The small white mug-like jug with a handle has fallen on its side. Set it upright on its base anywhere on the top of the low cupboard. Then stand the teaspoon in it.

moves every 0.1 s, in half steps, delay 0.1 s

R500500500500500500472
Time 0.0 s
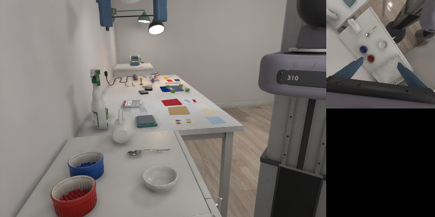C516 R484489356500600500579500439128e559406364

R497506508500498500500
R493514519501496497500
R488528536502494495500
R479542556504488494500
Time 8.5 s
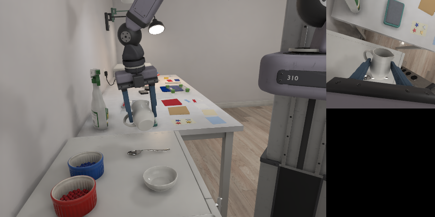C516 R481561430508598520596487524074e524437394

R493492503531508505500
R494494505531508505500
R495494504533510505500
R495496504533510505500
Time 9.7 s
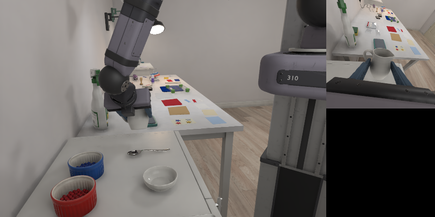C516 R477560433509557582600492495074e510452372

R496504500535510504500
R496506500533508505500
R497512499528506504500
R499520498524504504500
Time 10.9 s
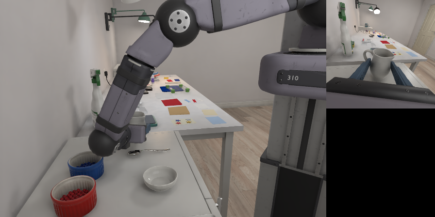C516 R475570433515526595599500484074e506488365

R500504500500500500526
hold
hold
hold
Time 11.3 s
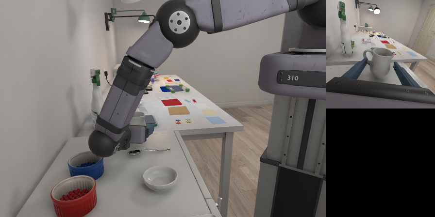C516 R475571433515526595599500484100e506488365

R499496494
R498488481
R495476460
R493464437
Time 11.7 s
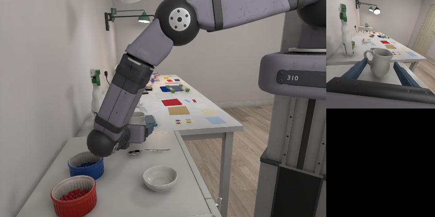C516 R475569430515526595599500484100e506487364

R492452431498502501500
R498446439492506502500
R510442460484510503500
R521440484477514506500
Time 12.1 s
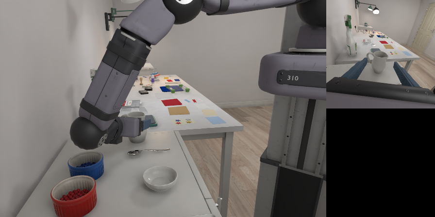C516 R474558416517530594598500482100e506477356

R528442498474518510500
R529446502471520513500
R529450500472520515500
R526454499473520517500
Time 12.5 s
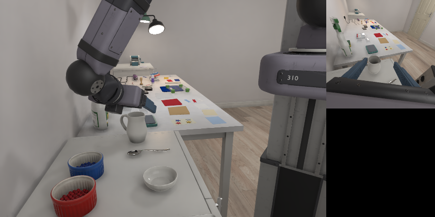C516 R480546415524550583595504469100e510454359

R524460495473520519500
R522464494474518521500
R521470493474518521500
R520478491474520521500
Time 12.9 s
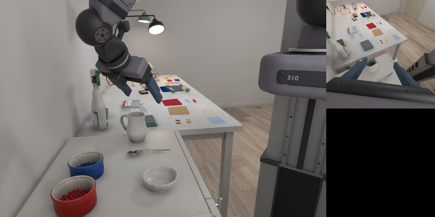C516 R485537414526569568589511455100e519435365

R518486492476520520500
R516492491476520520500
R515500489476520520500
R514508487476520520500
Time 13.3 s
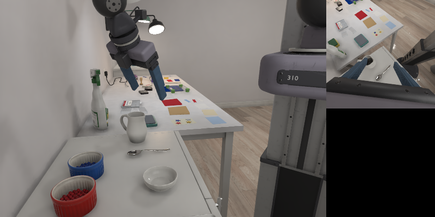C516 R488534411522584550578515439100e529424370

R512520488477522517500
R510530489477524517500
R509542487476526515500
R508550488478528515500
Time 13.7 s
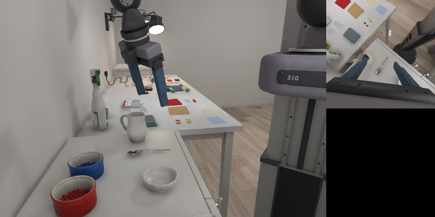C516 R491539408516594531564514424100e534420375

R507558490479528512500
R506566493481530511500
R505570496481530511500
R504572498483528510500
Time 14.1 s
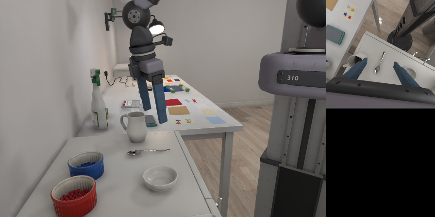C516 R493553406512598513544506410100e531423381

R502562499488524508500
R502542499494518505500
R502524499495510504500
hold
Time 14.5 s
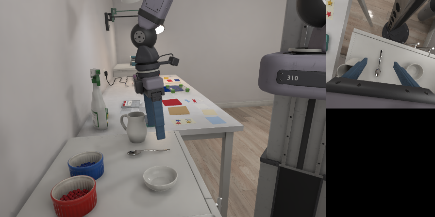C516 R493565406509600503528501404100e527430387

R501502502500500500500
hold
hold
R505510502498502501460
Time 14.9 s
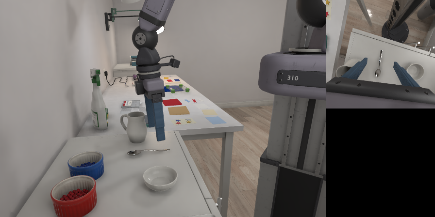C516 R493566406508600503527500404100e527431388

R512522503499502503460
R519540507500502504460
R519552509498502505467
R518554505498502505500
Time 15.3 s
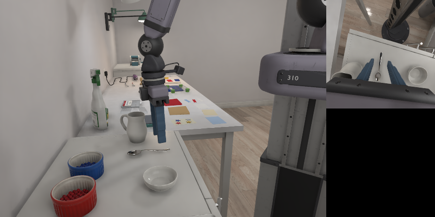C516 R496572407506600502526500403036e526433390

R511548504
R503536503
R500524500
R500514500
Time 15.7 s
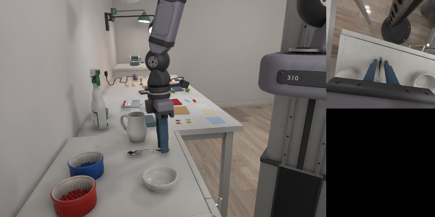C516 R498582408504600501525500403028e523439394

R500508500
hold
hold
R500506500502502499472
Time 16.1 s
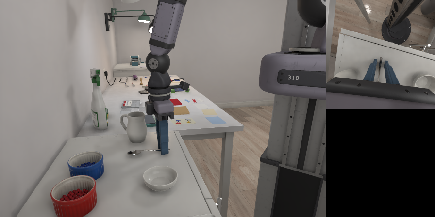C516 R498582408504600501525500403028e522440394

hold
hold
hold
R500502504500500500500
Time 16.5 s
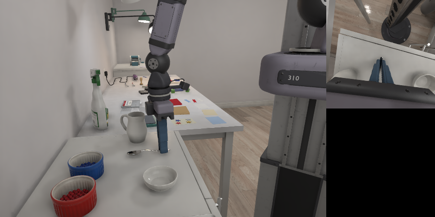C516 R498582408504600501525500403008e522440394

R503490501
R505472497
R509452496
R509450496
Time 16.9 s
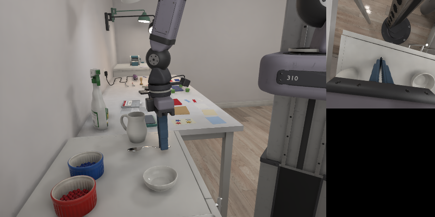C516 R499578408504600501525500403008e523438393

R507462497
R504478498
hold
hold
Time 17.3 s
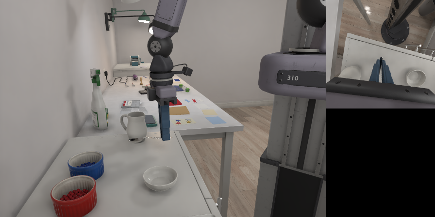C516 R500571407504600501525500403008e528431391

hold
hold
R497488503503496497500
R496472506506494493500
R492450512511490486500
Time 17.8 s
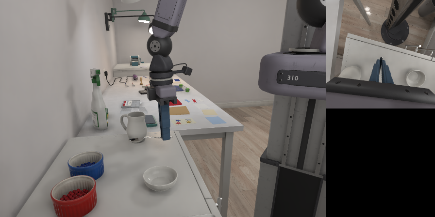C516 R500570407505600502526501403008e528430391

R490430522518486481500
R488420527522484477500
R489418529522482477500
R487420530522482477500
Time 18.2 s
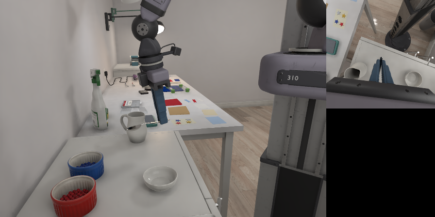C516 R498556412517597514536507407008e530426385

R487424528522482477500
R487428528524482476500
R487434528524482476500
R486442526522482477500
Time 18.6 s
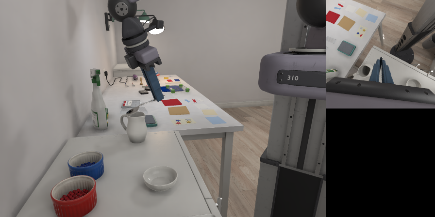C516 R495539418531589533551515415008e529425379

R486448526522482477500
R484454527522482477500
R484462527522482477500
R484468527522482477500
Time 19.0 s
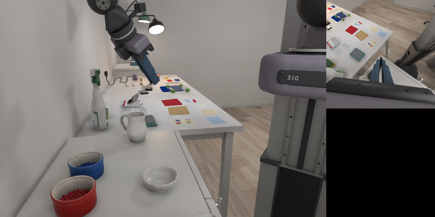C516 R492527424540576552565517426008e525428376

R484474527522482477500
R484482527522482477500
R481488526522482477500
R481494526522480477500
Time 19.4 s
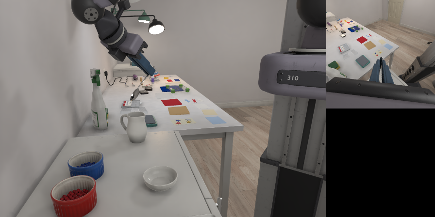C516 R489521430544558569577515438008e519435374

R481500526522480477500
R479504525522482477500
R479508525522482477500
R480510523521482479500
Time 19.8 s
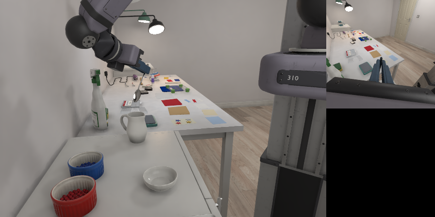C516 R484520436542537583587508452008e513445372

R481510520519482480500
R485508516515486484500
R492506510509492491500
R495502504
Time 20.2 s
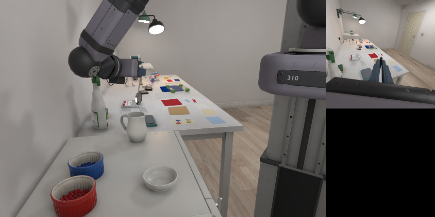C516 R480522441536519591593500464008e509455371

hold
R500500500500500500500
hold
R500502500
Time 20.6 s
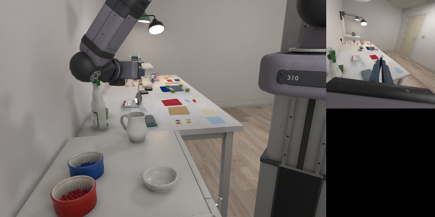C516 R480523441534517592594500465008e509456371

R499506498
R499512498
R498524496
R497536495
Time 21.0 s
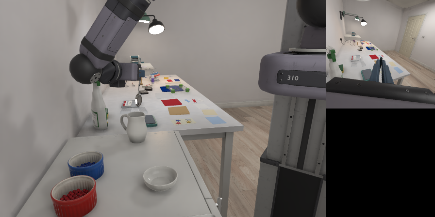C516 R480524441535517592594500465008e509457371

R496546491
R495554489
R496562486
R496566486
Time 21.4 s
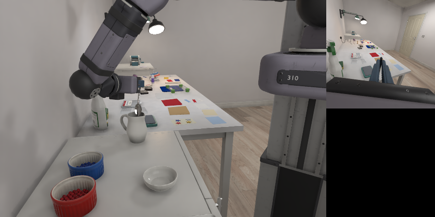C516 R479534439535517592594500465008e507466370

R494562487
R495556489
R497544493500498500500
R497530495
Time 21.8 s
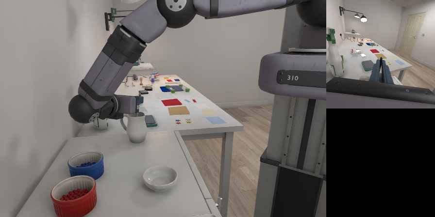C516 R478548437535517592594500465008e506480369

R498518496
R499512498
hold
hold
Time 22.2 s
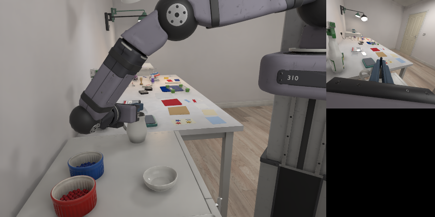C516 R478552436534517592594500465008e506485368

R500500500500500500517
hold
hold
hold
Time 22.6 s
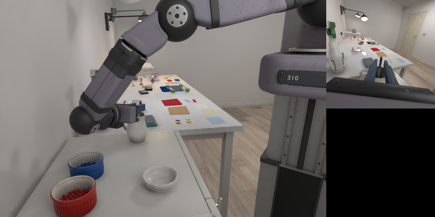C516 R477553436534517592594500465025e506485368

R499500498
R498496490
R493488481
R488474464
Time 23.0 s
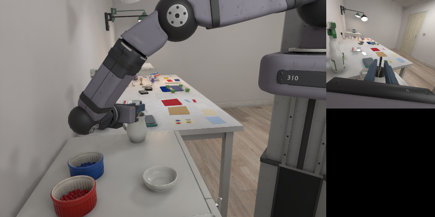C516 R477552434534517592594500465025e506485368

R482460451
R480444443
R483438444
R487450458
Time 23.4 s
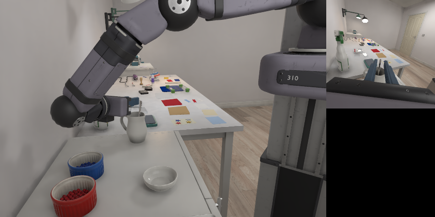C516 R473542424534517593594500466025e506480362

R492466473
R496484486
hold
hold
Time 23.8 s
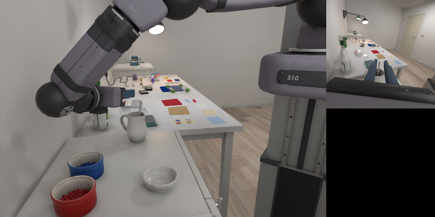C516 R471536418534517592594500466025e506475358

hold
hold
hold
hold
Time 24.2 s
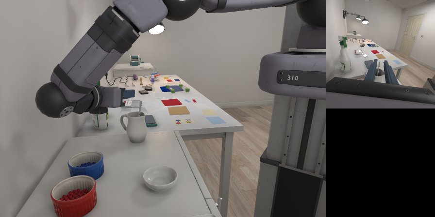C516 R471536418534517592594500465025e506476358

hold
hold
hold
hold
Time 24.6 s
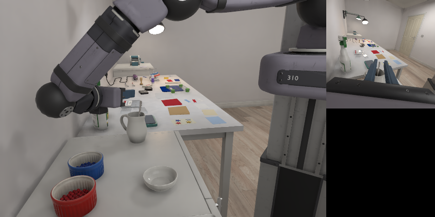C516 R471536418534517592594500465025e506476358

done
